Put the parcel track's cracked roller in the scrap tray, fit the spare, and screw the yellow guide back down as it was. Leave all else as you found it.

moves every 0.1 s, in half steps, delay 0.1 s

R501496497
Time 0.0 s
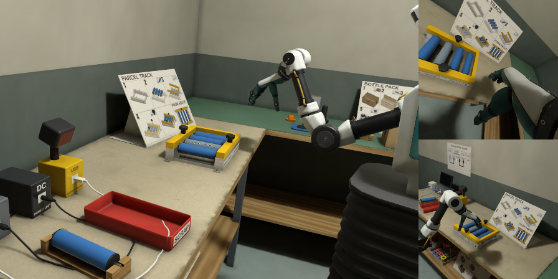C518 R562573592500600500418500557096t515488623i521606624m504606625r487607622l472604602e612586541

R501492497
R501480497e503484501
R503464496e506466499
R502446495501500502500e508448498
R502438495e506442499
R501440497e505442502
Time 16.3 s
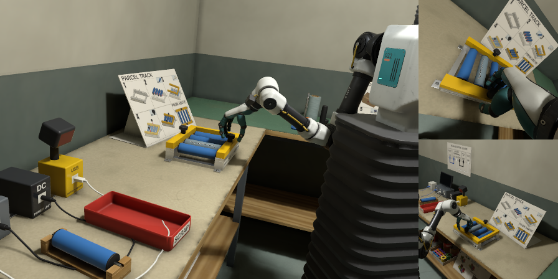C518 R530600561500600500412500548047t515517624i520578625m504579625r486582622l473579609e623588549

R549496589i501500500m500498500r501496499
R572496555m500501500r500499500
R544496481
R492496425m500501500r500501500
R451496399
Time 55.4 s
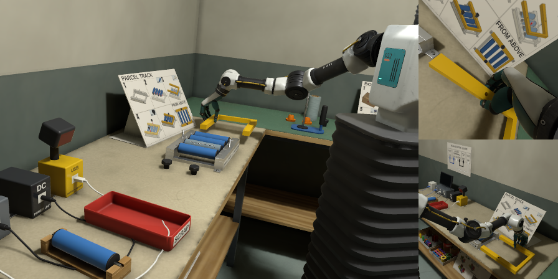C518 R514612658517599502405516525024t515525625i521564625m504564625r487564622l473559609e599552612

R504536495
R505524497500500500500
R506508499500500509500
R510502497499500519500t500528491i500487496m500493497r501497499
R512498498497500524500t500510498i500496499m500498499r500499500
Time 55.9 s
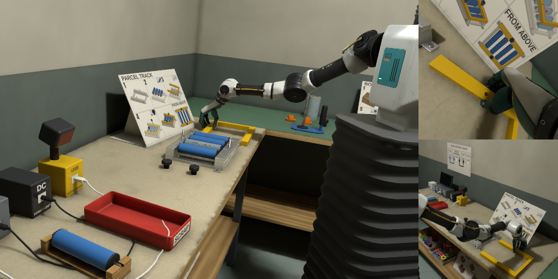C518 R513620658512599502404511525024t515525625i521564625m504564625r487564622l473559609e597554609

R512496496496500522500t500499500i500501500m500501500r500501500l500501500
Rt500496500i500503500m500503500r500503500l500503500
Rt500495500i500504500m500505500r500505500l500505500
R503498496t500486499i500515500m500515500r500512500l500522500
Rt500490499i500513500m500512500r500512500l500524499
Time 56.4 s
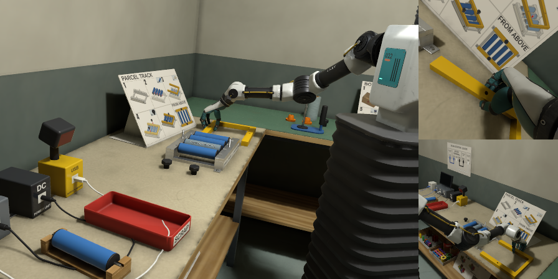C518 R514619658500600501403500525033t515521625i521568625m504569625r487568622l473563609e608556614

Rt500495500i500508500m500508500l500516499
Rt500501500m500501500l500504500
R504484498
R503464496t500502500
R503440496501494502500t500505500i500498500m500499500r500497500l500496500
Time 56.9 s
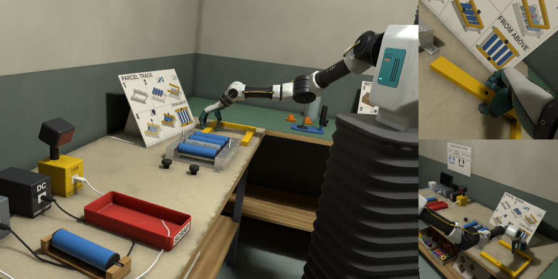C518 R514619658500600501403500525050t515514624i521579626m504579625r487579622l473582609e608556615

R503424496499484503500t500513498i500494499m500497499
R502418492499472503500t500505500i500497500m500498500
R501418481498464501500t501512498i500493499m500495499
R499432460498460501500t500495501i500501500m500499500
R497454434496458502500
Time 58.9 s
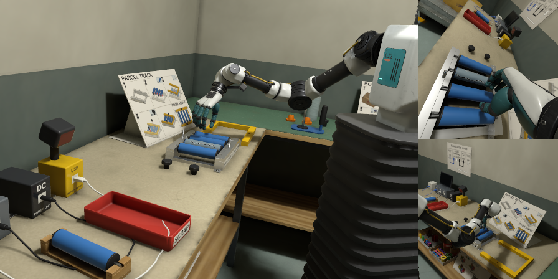C518 R508598585496600493443492418042t515518624i521575625m504575625r487576622l473578609e601561605

R494506412498460501500
R496516432498466501500
R497526461498474501500
R501526486498484501500
R503514496500492500500
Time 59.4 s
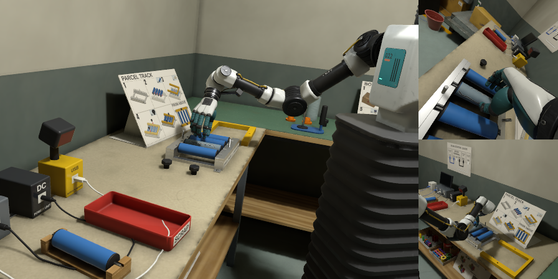C518 R506603569497599490469489406042t515518624i521575625m504576625r487576622l473578609e591565589

hold
hold
hold
R502508499501500502500
R503522501
R503530501
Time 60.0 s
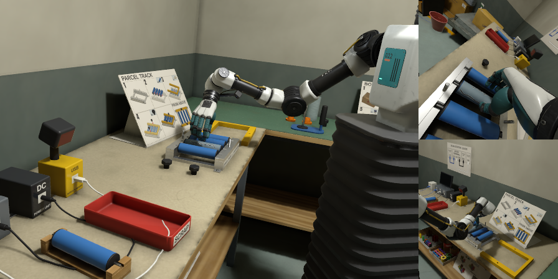C518 R506604569497599490470490405042t515518624i521575625m504576625r487576622l473578609e591565588

R503530501
R502526499
R504524498
hold
R504504498
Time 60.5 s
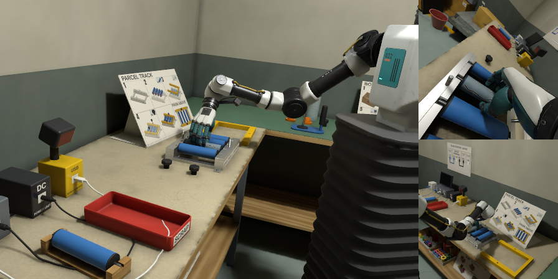C518 R506612569497599490470490405042t515518624i521575625m504576625r487576622l473578609e591566587

hold
Rt500505500i500496500m500496500r500494500l500496500
Rt500505500
Rt500505500m500496500r500494500l500495500
Rt500504500i500501500m500501500r500499500l500495500
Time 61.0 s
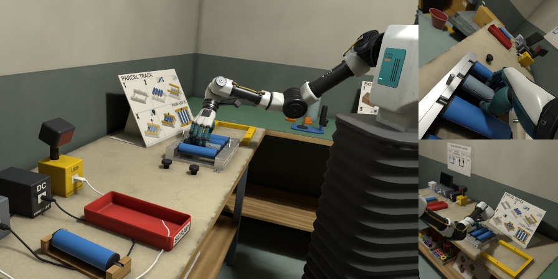C518 R507613569496599490470490405036t515522624i521573625m504573625r487573622l473576609e591566586

Rt500507499i500498500m500499500r500498499
Rt501515496i499493499m500497499r501497499
Rt502521494i499489498m500493498r501496499
hold
R501484497i500488498m500492499l499498500
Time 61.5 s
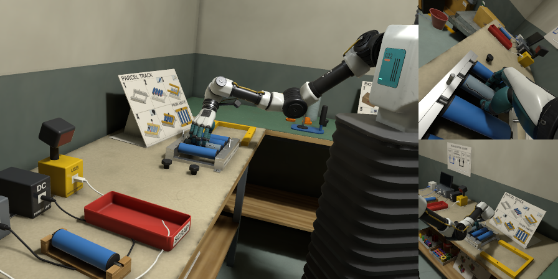C518 R507613569497599490470490405033t515525624i521572625m504573625r488572622l473571609e591566586

R502462499
R502436499
R502418499m501493497r500496499
R504418498
R502430499
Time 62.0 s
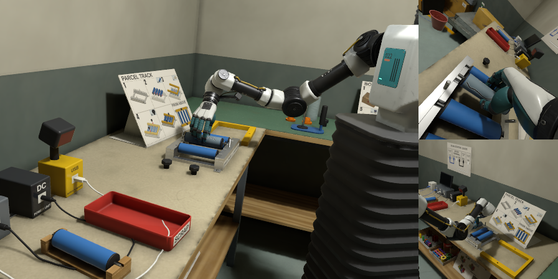C518 R507604569496599491470490405032t517525624i521572626m504572626r488571622l472569609e591565589

R502452499t499520494m500494498
R502474499
hold
hold
hold
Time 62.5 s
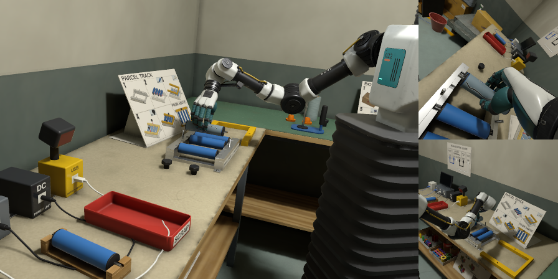C518 R507594569497599490470490405032t516525624i521572626m504572625r488571622l472569609e590563591

B502501502
B506505505
B513510511
B521516517
B528521523
B534526528
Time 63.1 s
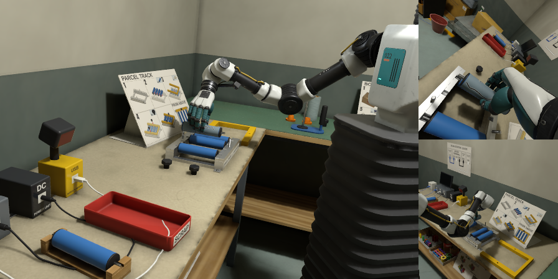C518 R502594561496599490473489404032t516524624i521572626m504572625r488571622l472569609e584563585

B539530532
Rt498520494 B543533535
R501496497 B545535537
B547537539
B548538540
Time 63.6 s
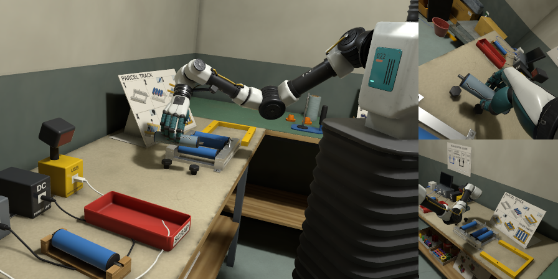C518 R481594523498599490484490402032t515524624i521572625m504572625r488571622l472569609e560563556

B548537539
B545535537
B543533535
B538530532
B533526528
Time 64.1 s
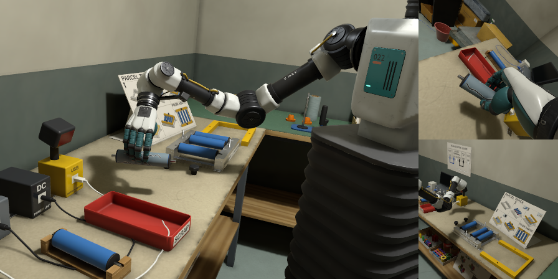C518 R462594475499599490497490401032t515524624i521572625m504572625r488571622l472569609e537563520

B528521523
B521516518
B514511512
B507505506
hold
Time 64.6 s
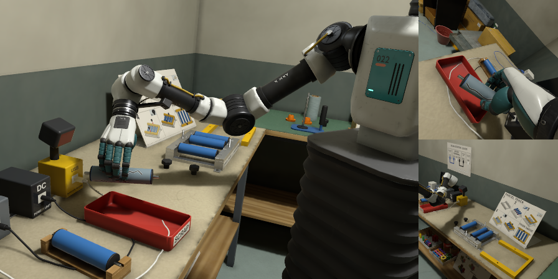C518 R455594447500599490505490401032t515524624i521572625m504572625r488571622l472569609e526563499

hold
hold
hold
hold
R510496485502506499500
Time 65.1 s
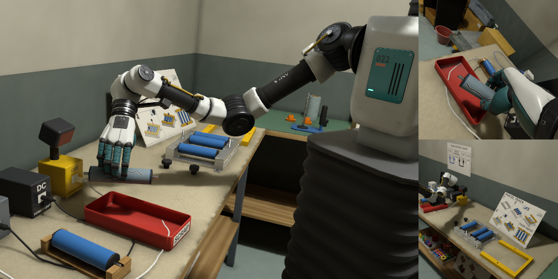C518 R455594447500599490505490401032t515524624i521572625m504572625r488571622l472569609e525563497

R519496476504514500500
R530496459504524500500
R538496448506530499500
R541500440508534498500
R537506442508536498500
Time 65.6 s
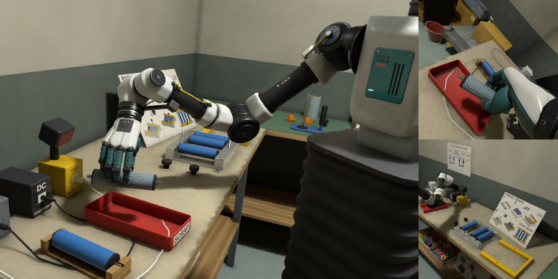C518 R459594441500600493492493401032t515524624i521572625m504572625r487571622l472569609e530568495

R530518455508534498500
R522528468508532498500t500520495i500489497m501493498r500498500
R512532485506526499500
R506528494504520500500
R504516500
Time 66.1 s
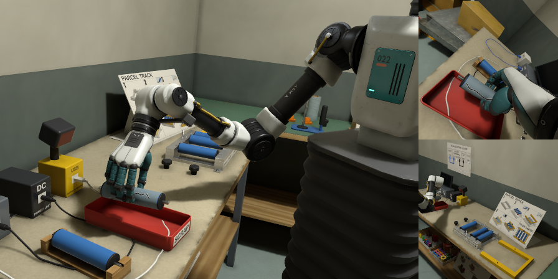C518 R465599431500600499465499406032t515524624i521571625m504572625r487572622l472569609e540577485

hold
R504498498501500502500
R502496499
hold
hold
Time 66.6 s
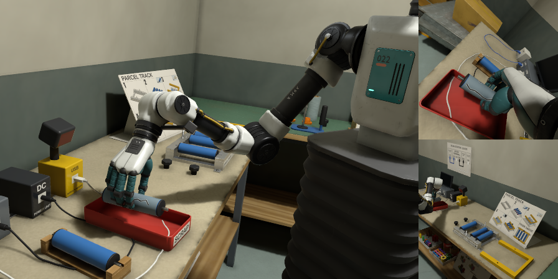C518 R465602431500600500461500408032t515524624i522571625m504572625r487572622l472569609e542578483

hold
R512508519500502500500
R519522535t501520495m500493498r500497499
R520542537500504500500
R513550525
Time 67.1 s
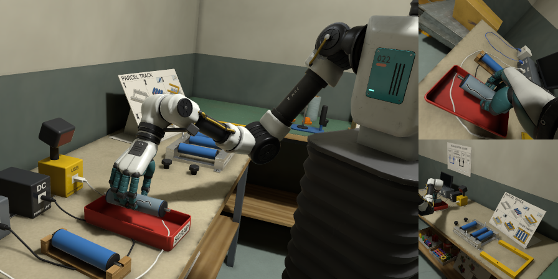C518 R467605435500600500460500408032t515524624i522571625m504572625r487572622l472569609e544579487

R507554510
R504548503t501516496i500492498m500495498r500498500
R504530498t500505499i500497499m500498499r500499500
R504510498t500499500i500501500m500501500r500501500l500501500
Rt500497500i500503500m500503500r500503500l500504500
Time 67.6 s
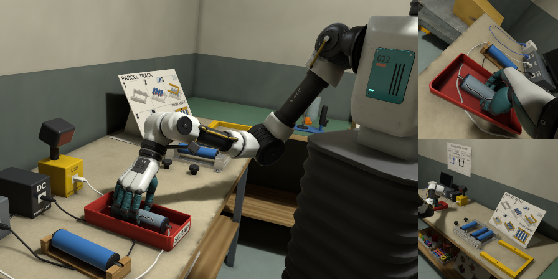C518 R468616438500600500459500409034t516523624i522572625m504572625r487571622l472569609e548581491

R502494499t500497500i500504500m500504500r500505500l500505500
hold
Rt500497500i500501500m500501500r500502500l500505500
Rl500505500
R502486499
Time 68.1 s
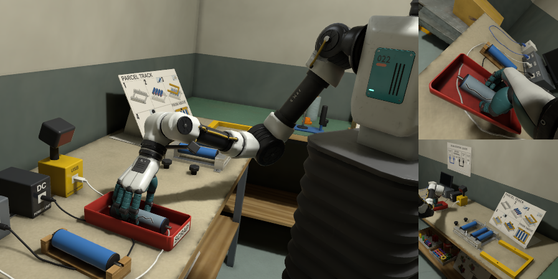C518 R468616438500600500459500409042t515519624i522575625m504576625r487576622l472576609e548581491

R502468499
R500448496t500495500i499505500m500505500r500505500l500505500
R496434488500502500500
R486438469r500504500
R472458442500504500500
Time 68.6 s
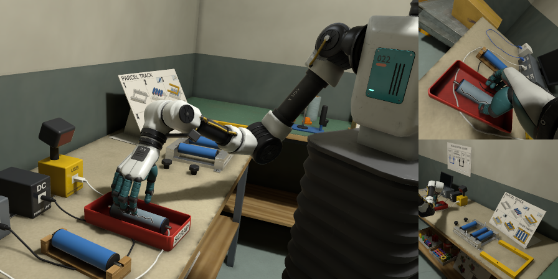C518 R467607436500600500459500409050t515514624i521579625m504580625r487580622l472582609e546580490

R459480418500504500500
R452492405500504500500
R448494401500504500500
R448496401500504500500
R452496405501504502500
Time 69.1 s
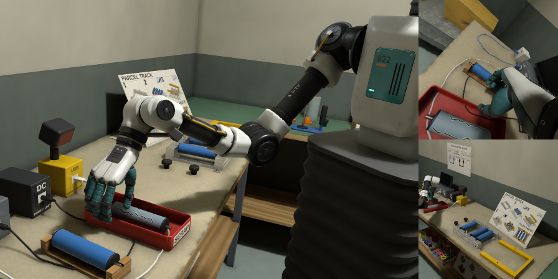C518 R457603417501600500456500410051t515514624i521580625m504580625r487581622l472583609e538574469

R455496411501504502500
R463500427499504503500
R473506449
R488512473499502503500
hold
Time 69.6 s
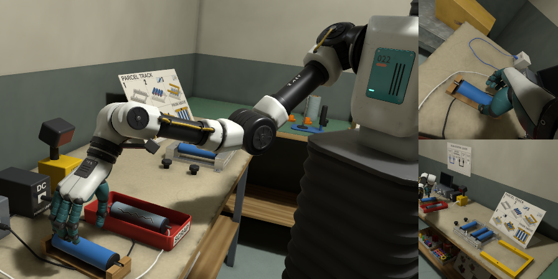C518 R447605399501600500454500411052t515514624i521580625m504580625r487581622l472583609e530560451

hold
hold
hold
R505510504t500502500r500499500l500499500
R506524508t500501500i500499500m500498500
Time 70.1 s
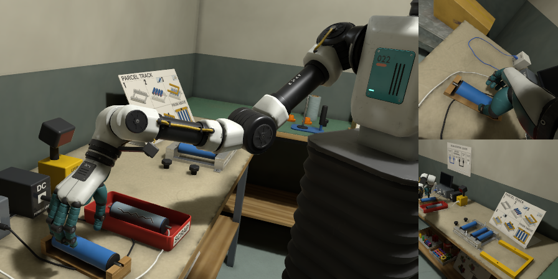C518 R447605399500600500453500412051t515514624i521580625m504580625r487581622l472583609e530560451

R506532508
R505530504r500499500
R503528501
R504526500
R504514498
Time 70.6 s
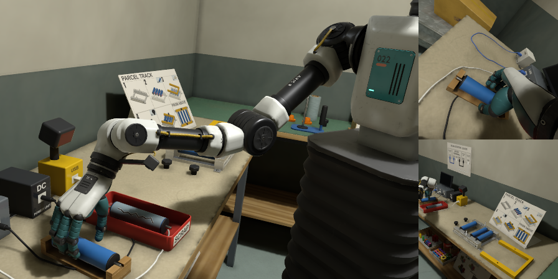C518 R448614400500600500453500412049t515515624i521579625m504579625r487579622l472582609e531561452

R504504498
hold
Rt500505500i500495500m500495500r500495500l500495500
hold
Rm500495500r500495500
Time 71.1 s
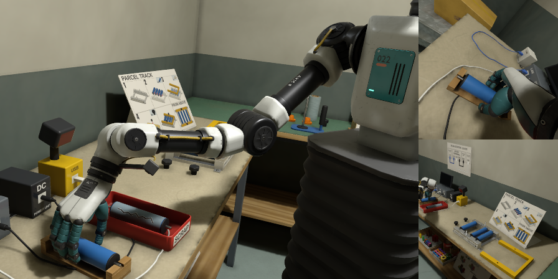C518 R448615400500600500453500412045t515517624i521577625m504576625r487577622l472579609e531561451

Rt500504500i500496500m500495500r500495500l500495500
Rt500504500i500496500m500495500r500495500l500495500
Ri500496500m500501500r500495500l500495500
Rt499500500i500496500m500502500r500495500l500495500
Ri500496500r500500499l500495500
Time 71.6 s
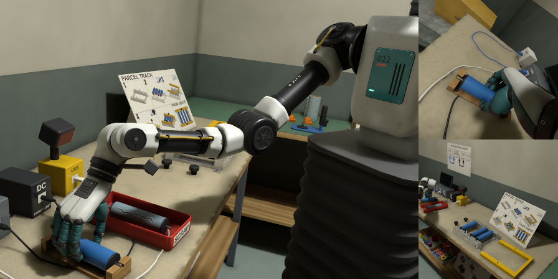C518 R448614400500600500453500412036t515521625i521571625m504573625r487571622l472571609e531561451

Rt500508499i500498500m500496500r500498499l500497500
Rt501517496i500495499m500494499r500498499
R503494501t502524494i500491498m500492498
R503472501t502522494i500490497
R502446499i500488497m500493498r501497499l500498500
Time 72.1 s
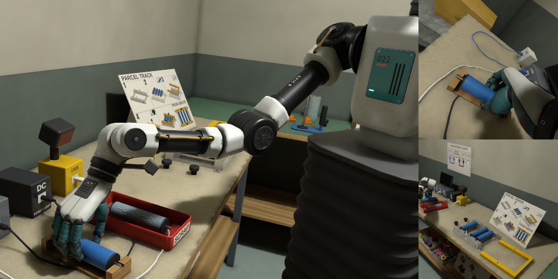C518 R448614400500600500453500411032t516523624i521571625m504571625r487571622l472568609e531561451

R502418499
R504408498
R503414501t500521494
R503434501
R503462501
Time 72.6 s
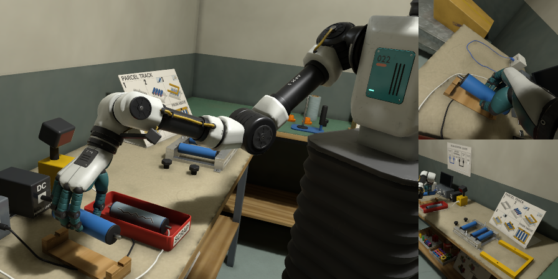C518 R448597400500600500453500412032t516524624i521571625m504571625r488570621l472567609e530561451

hold
hold
hold
hold
B497498498
B492494493
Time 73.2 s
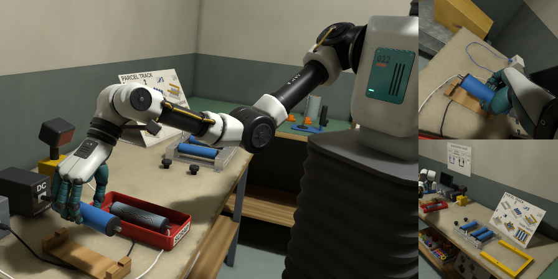C518 R448594400500600500453500412032t516524624i521571625m504571625r488570621l472567609e529560451

B485490487
R506492506 B478485482
B473481478
B468478474
B463476470
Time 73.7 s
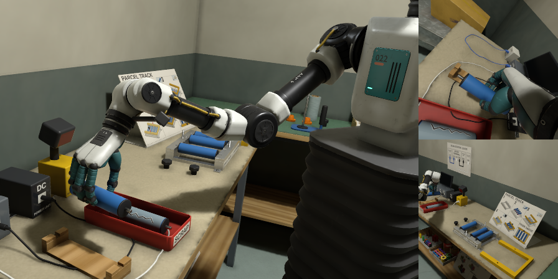C518 R450594421500600500448500414032t516524624i521571625m504571625r488570621l472567609e534560465

B460474468
B457472465
Rt499521495m501493498r500498500 B455471463
B454470462
B454470463
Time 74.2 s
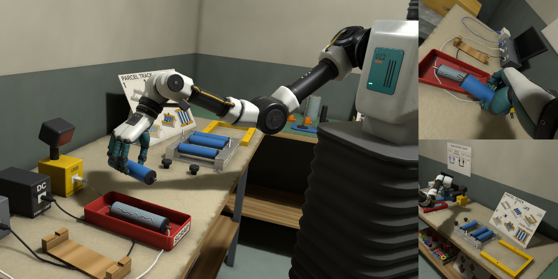C518 R460594464500600500438500421032t516523624i521571625m504571625r488570621l472567609e548560496

B455470464
B458472466
B461474468
B464476470
B469479474
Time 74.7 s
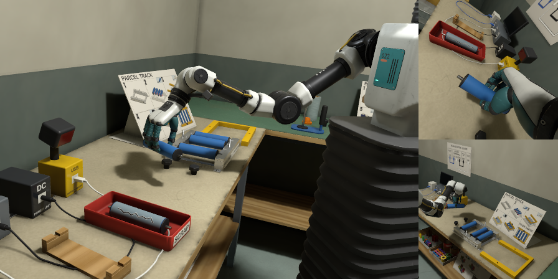C518 R476594509500600500428500430032t515523625i521571625m505571625r488571622l472567609e569560532

B474483479
B480487484
B487491489
B493495494
hold
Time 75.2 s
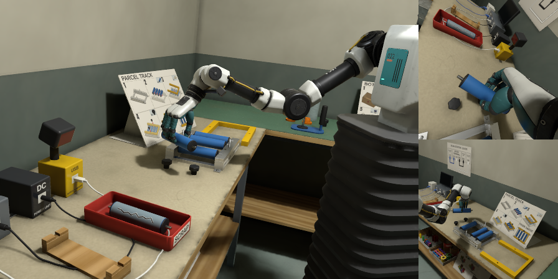C518 R484594526500600500425500434032t515523625i521571625m505571625r488571622l472567609e578560544

hold
hold
hold
hold
hold
